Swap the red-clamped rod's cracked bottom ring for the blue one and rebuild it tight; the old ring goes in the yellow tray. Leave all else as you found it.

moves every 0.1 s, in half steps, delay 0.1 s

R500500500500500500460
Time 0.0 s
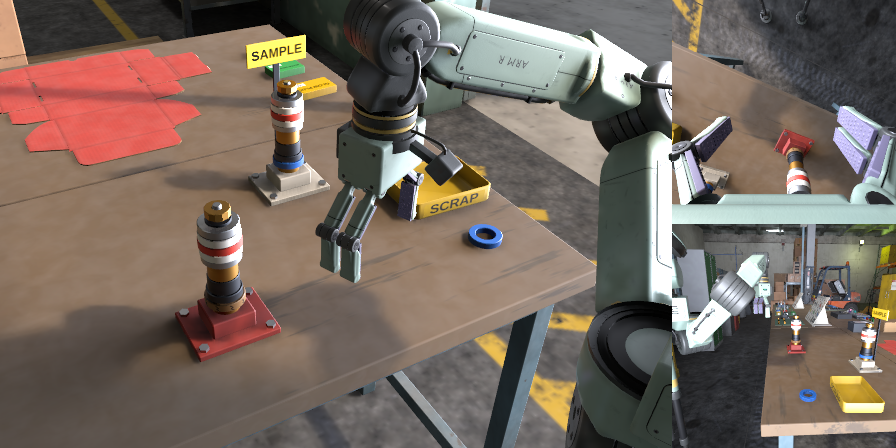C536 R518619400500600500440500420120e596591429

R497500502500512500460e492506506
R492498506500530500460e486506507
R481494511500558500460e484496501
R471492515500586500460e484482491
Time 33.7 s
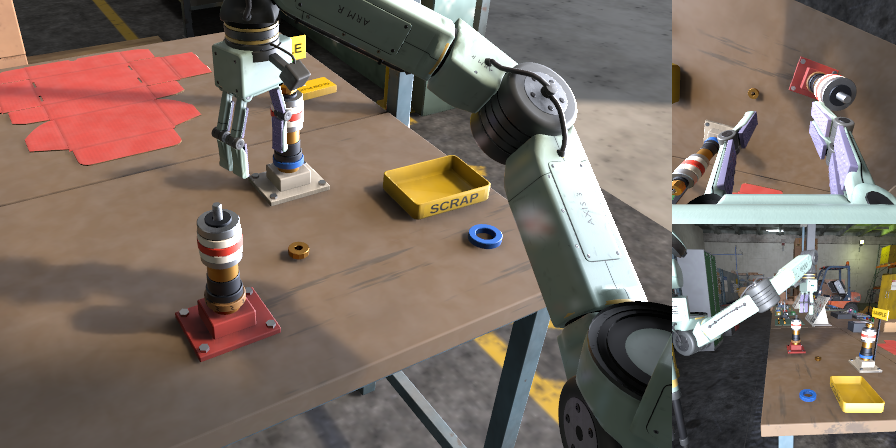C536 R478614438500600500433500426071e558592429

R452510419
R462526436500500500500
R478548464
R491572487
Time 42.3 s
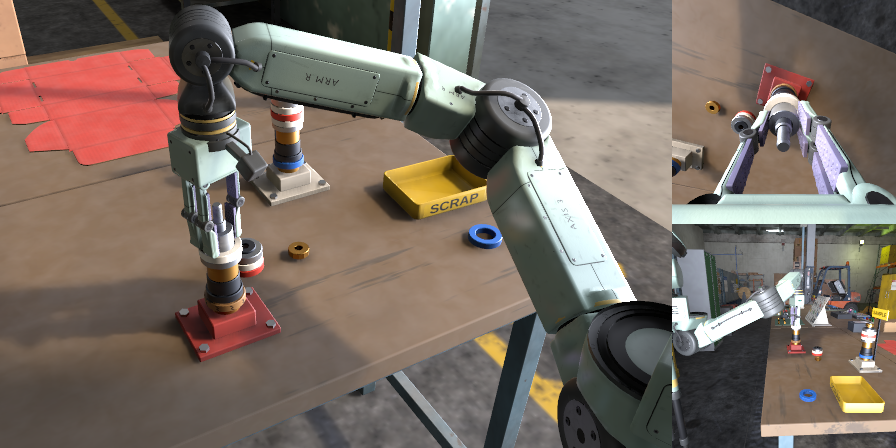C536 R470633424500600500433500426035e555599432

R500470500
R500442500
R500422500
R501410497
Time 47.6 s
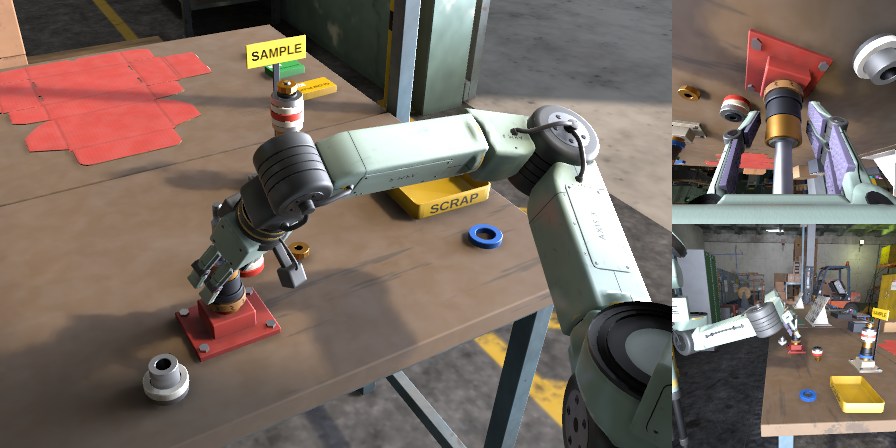C536 R471649423460585536433500426060e575611440

hold
hold
hold
hold
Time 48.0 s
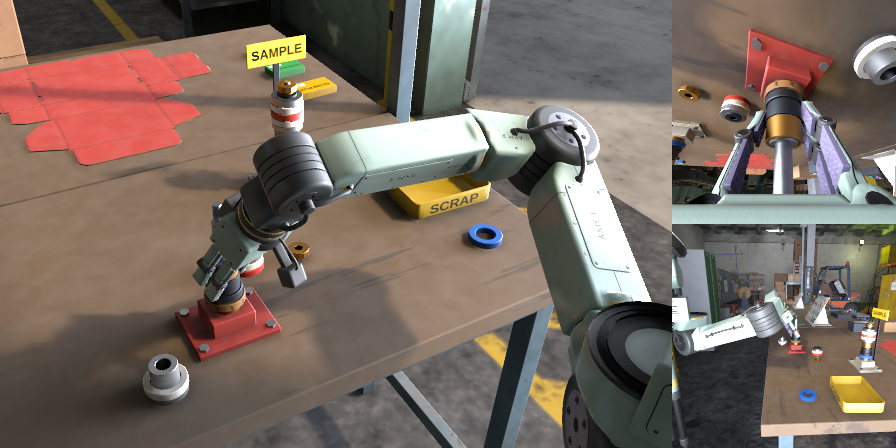C536 R471649423461585536433500426043e575611440

hold
hold
hold
hold
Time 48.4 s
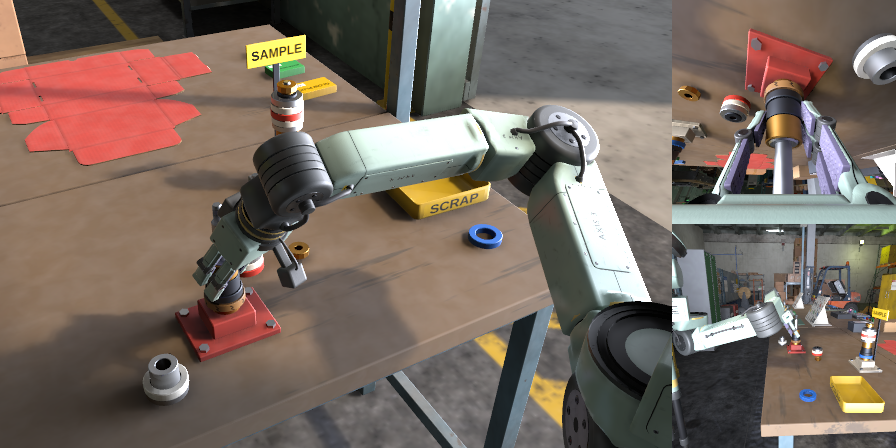C536 R471649423460585536433500426042e575611440

R500488500
R500472500
R501446497
R501424497
R502412499
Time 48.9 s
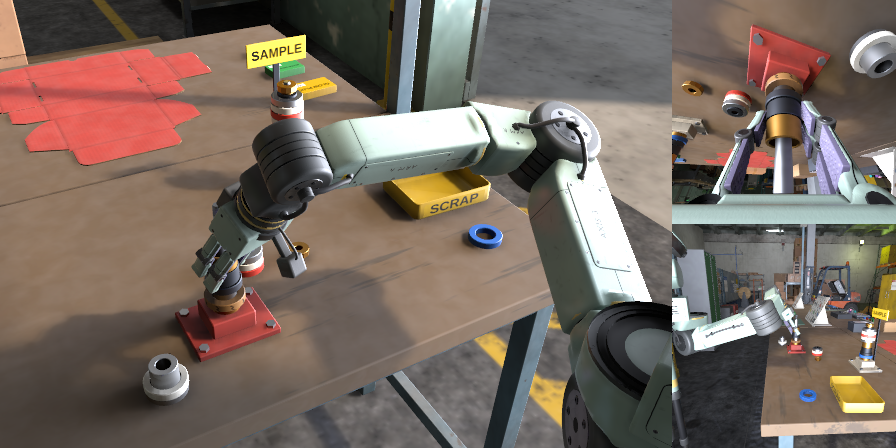C536 R471642423461585536433500426042e575607438

R500410500
R500410500
R500414500
R500422500e487470485
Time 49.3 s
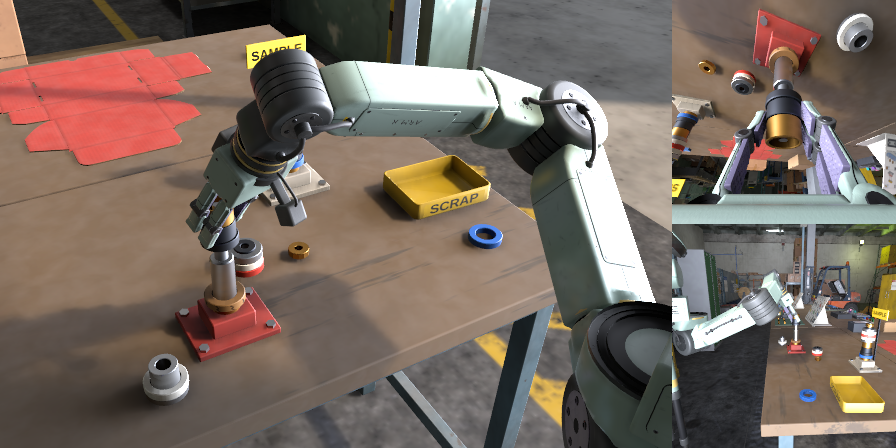C536 R471622423461585535433500426042e573598434

R504434502e489478488
R516454513
R531472528
R553488546
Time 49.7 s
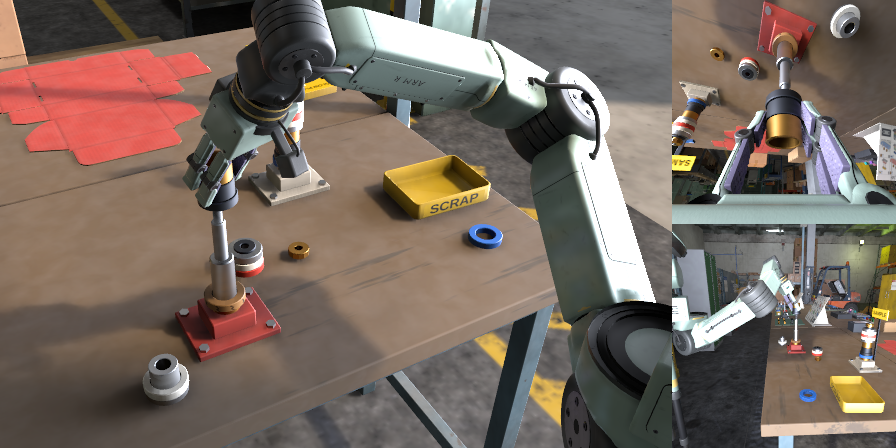C536 R473610424461585536433500426042e575596433

R567506556
R568532558
R558558550
R544582540
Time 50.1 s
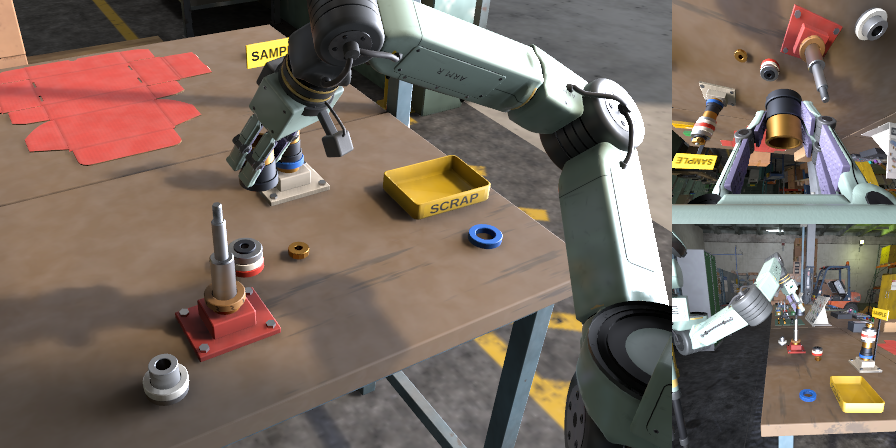C536 R486614436460584536433499426042e590604437

R531592527
R522600519
R516600513
R512602507
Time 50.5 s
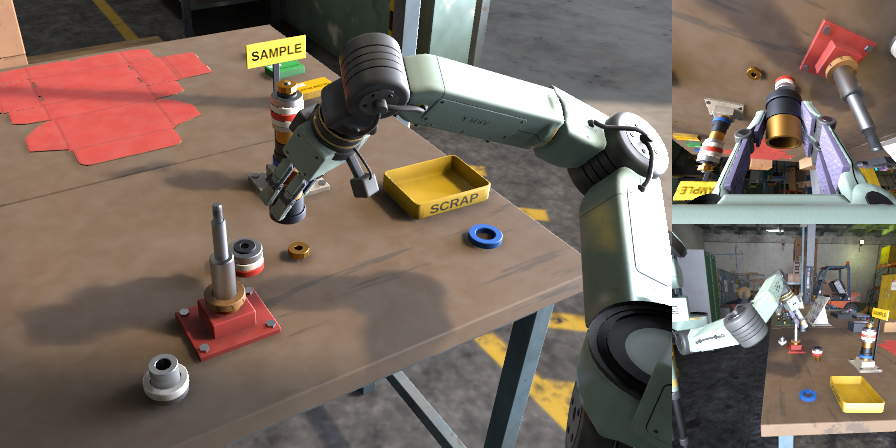C536 R492632441460585536433500426042e598614439

R508604504e522560507
R504596502e513556505
R504586502e509550503
R503562501
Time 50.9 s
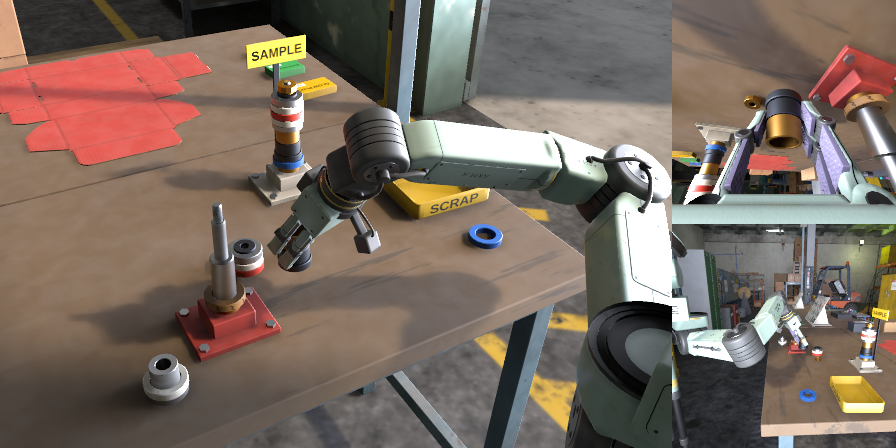C536 R494657443461585536433500426042e603629441

R502540499
R502522499
R500508500
hold
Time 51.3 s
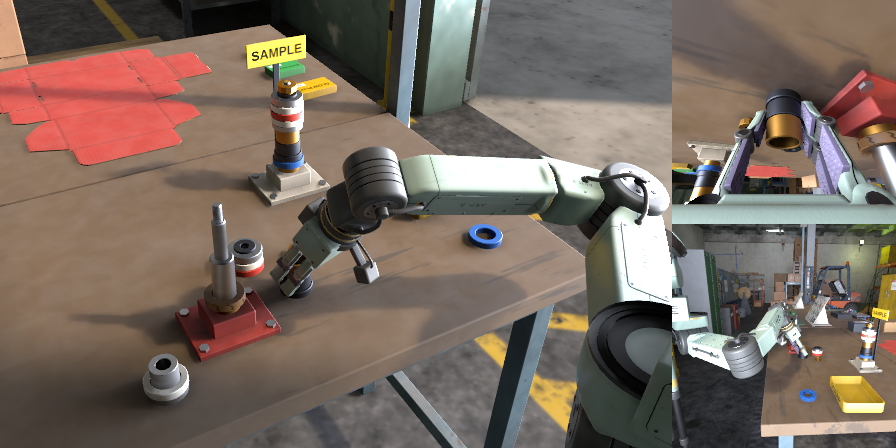C536 R494665443460585536433500426042e604632441

hold
R500502500502500499510
hold
hold
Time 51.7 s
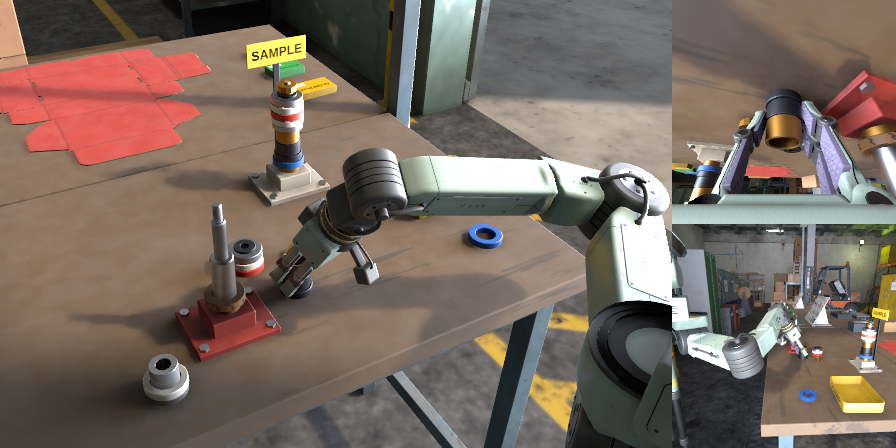C536 R494665443461585536433500426050e604632441

hold
R504496495500500500506
R513488487
R524472474
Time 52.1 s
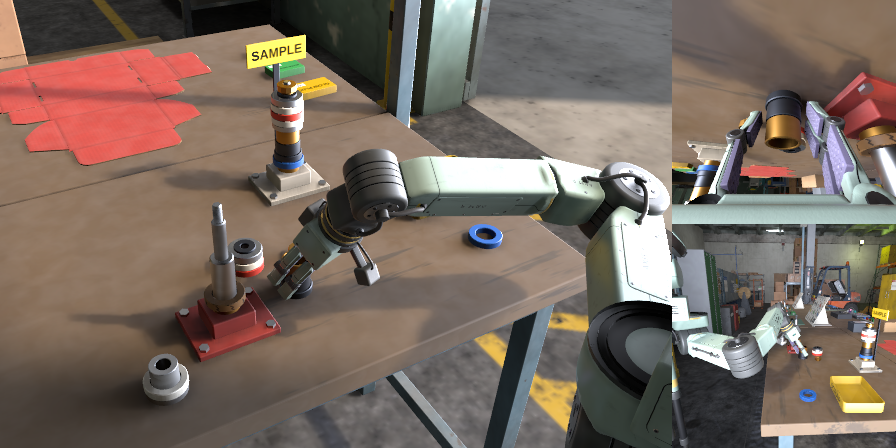C536 R495664441461585536433500426058e605631440

R536456456
R527452436498500501514
R496458423497500502500
R466468414497500502500
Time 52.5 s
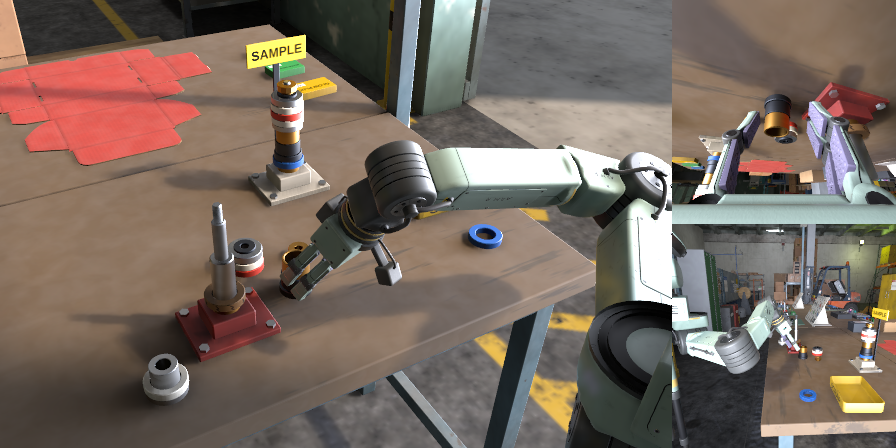C536 R499654429460584536433499426069e605625440

R444476414498500504500
R431486431496500505500e406468511
R423494461e409482508
R420506496e424494506
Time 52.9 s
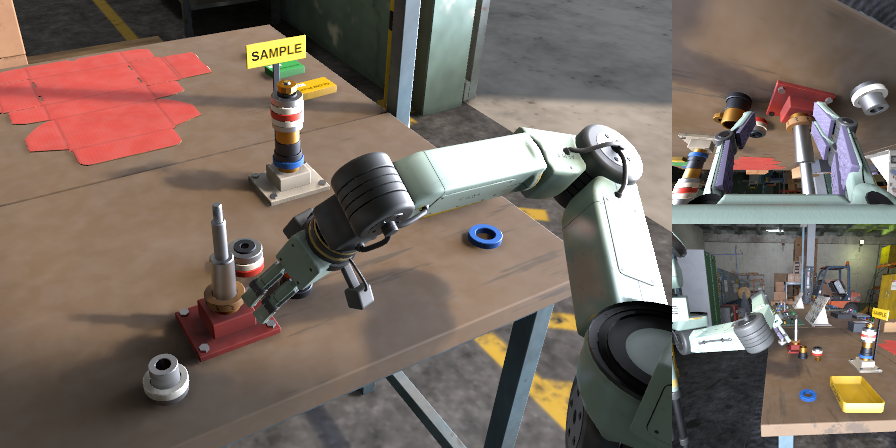C536 R486651415458584534432496426072e586618442

R423518528499500503500e446510505
R435520544
R453518541
R472510526
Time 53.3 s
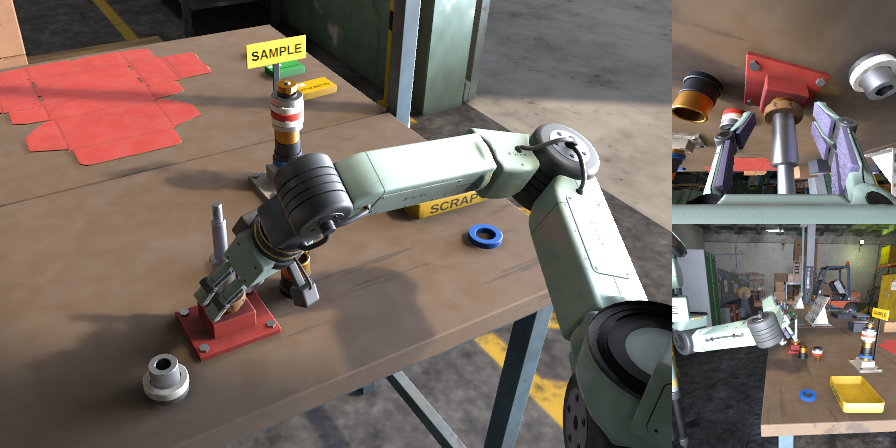C536 R472655422457584534432495427072e576619442

R487506513
R496502508
hold
hold
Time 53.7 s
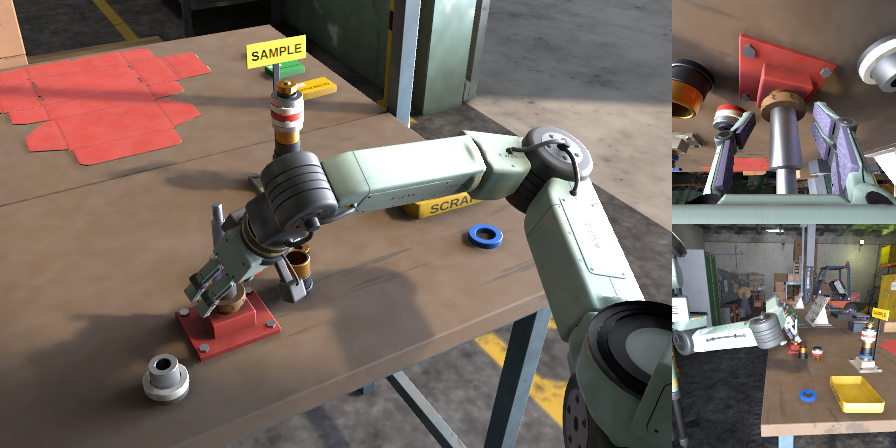C536 R470655424457584534432495427072e576620442

R500500500500500500475
hold
hold
hold
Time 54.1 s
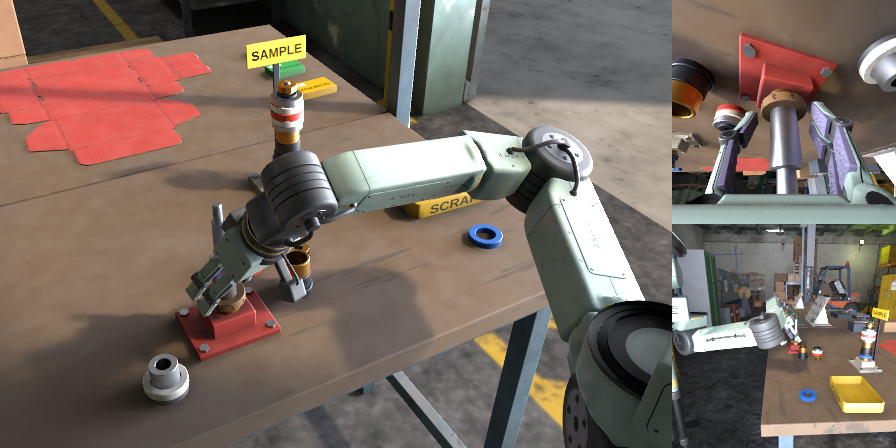C536 R470655424457584534432495426059e576620442

hold
hold
hold
R500500500500500500493
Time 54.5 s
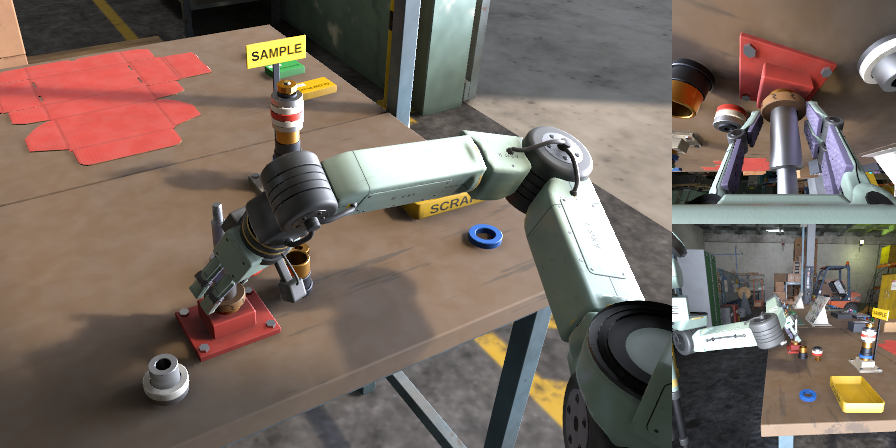C536 R470655424457584534432495426053e576620442

R500500500500500500504
hold
hold
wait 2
R500486500
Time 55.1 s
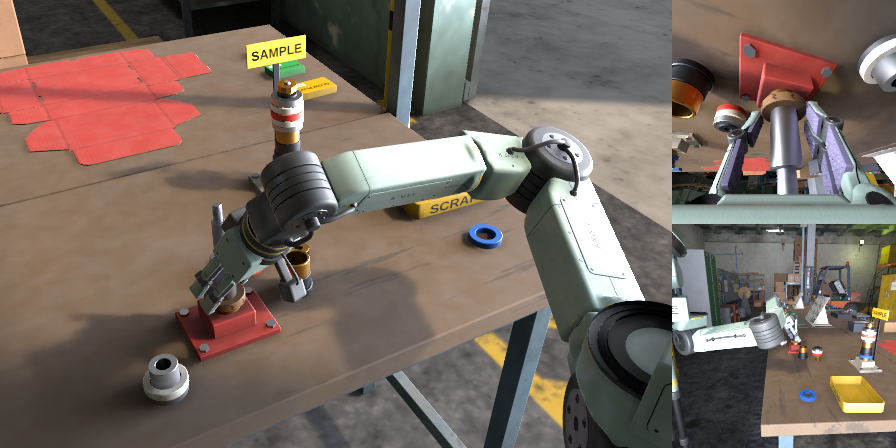C536 R470655424457584534432495426053e576620442

R500470500
R500446500
R500426500
R502412499
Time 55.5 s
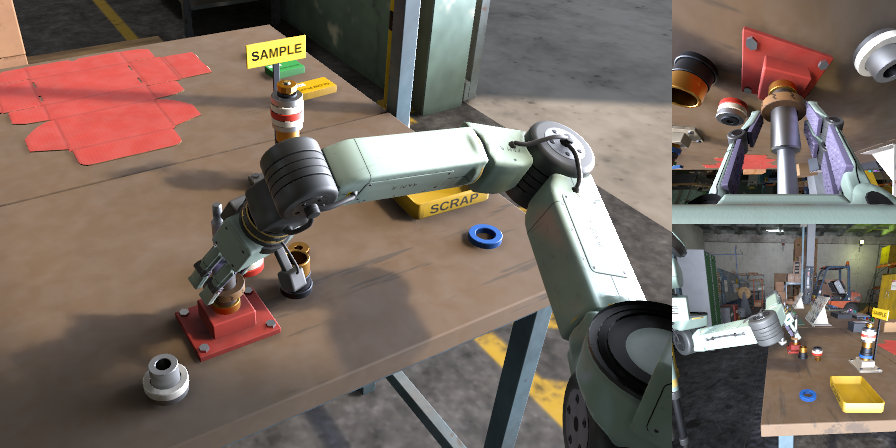C536 R470647424457584534432495427053e575614441

R500412500
R500410500e488462486
R499412498e485464486
R500418500
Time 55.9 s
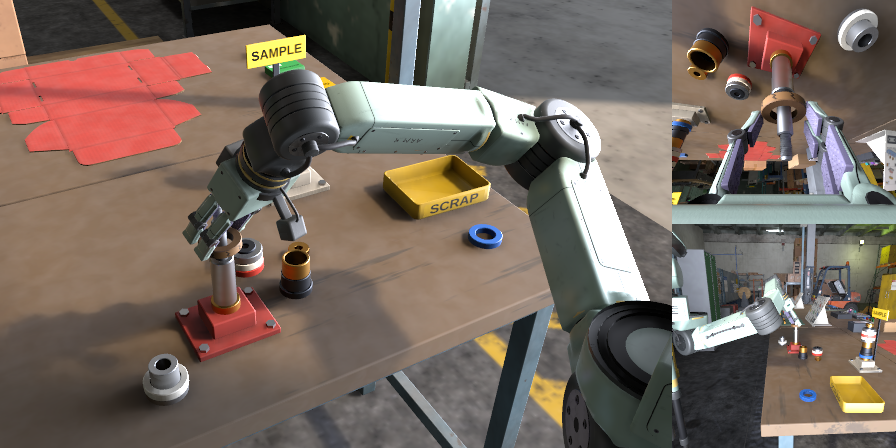C536 R470628423457584534433495426053e573606438

R501428502500500500500
R510444510
R523466523
R543488546
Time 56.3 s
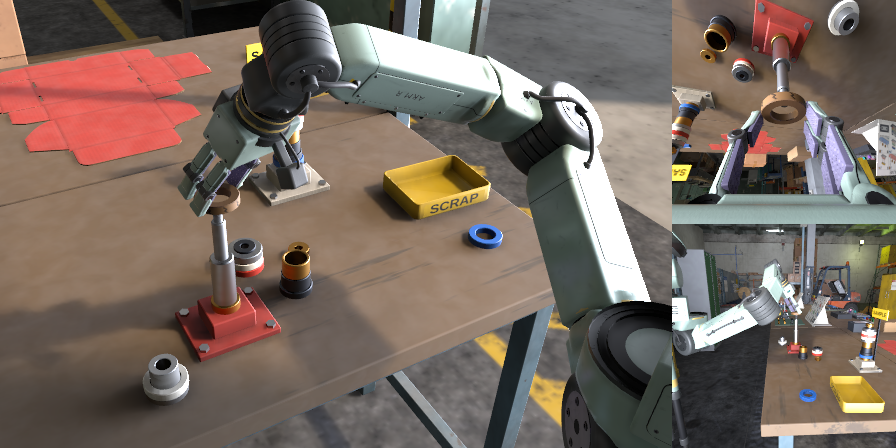C536 R471614425457584534433495426053e574601436

R563500564500504500500
R574512573500508500500
R574520573500512500500
R574528578500516500500
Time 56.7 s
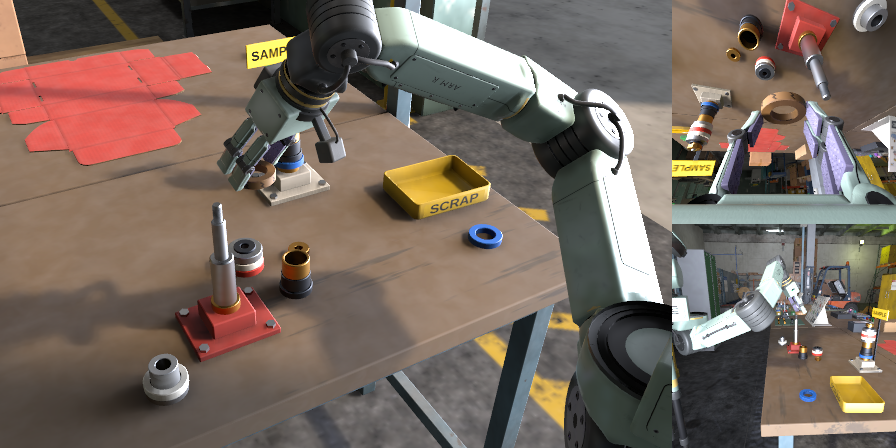C536 R485614438458583535430494429053e589607438

R575532575501518497500e564538502
R575534575501520497500e562536499
R574536573500520500500
R572538574500522500500
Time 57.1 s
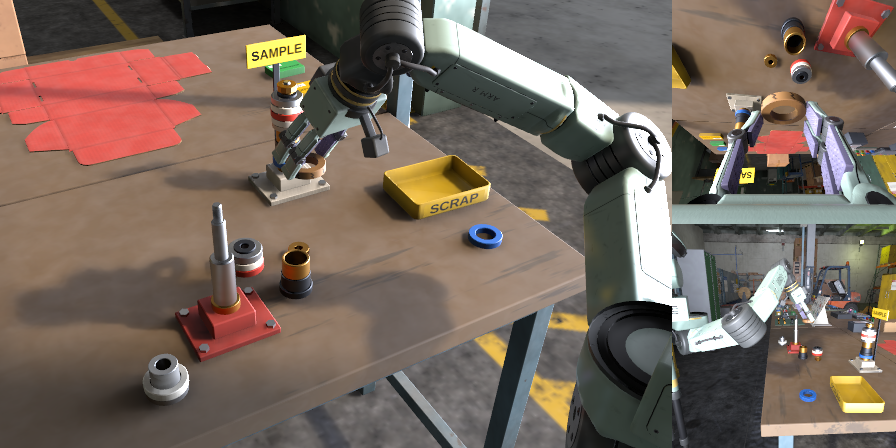C536 R501621455463584540421495439053e604615438

R574538573500524500500
R573538572502524499500
R572538570502524499500
R570538571500524500500
